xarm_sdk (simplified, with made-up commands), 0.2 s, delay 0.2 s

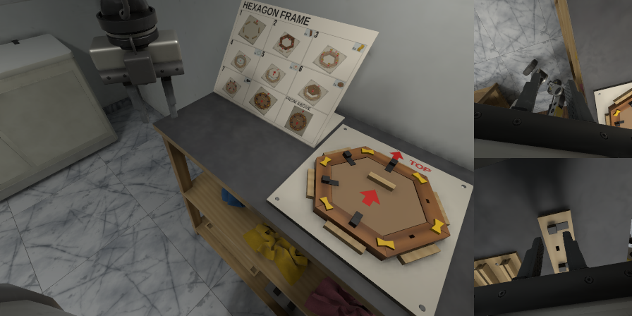R 172 -601 73, 0 0 -100, -87 50 0, 30. L 390 230 211, 0 0 -100, 50 -87 0, 38. Base. Camera 116 19 446, 65 16 -74, 25 -97 0
right.set_servo_cartesian([172.3, -600.6, 72.7, 179.8, 0.2, -120.0])
right.set_gripper_position(233)
left.set_servo_cartesian([389.5, 230.2, 211.5, 180.0, -0.1, 30.0])
left.set_gripper_position(292)
base.move(0.0, 0.0, 0.0)

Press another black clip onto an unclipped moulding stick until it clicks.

right.set_servo_cartesian([172.5, -601.4, 65.6, 179.8, 0.0, -120.0])
left.set_servo_cartesian([389.6, 230.3, 211.5, 180.0, -0.1, 30.0])
